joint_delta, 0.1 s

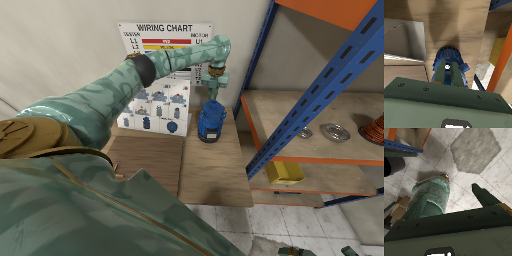R joints -10 43 -19 127 69 -114 81, 258 -288 -13, 0 -1 -100, -12 -99 1, 110. L joints 88 34 -80 65 119 -114 87, 593 268 212, 0 0 -100, 32 -95 0, 14. Torso joints 361. Base. Head 36 50. Camera 120 45 593, 52 38 -77, 59 -81 0

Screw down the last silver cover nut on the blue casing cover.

L522509456507514532779510 B500500500
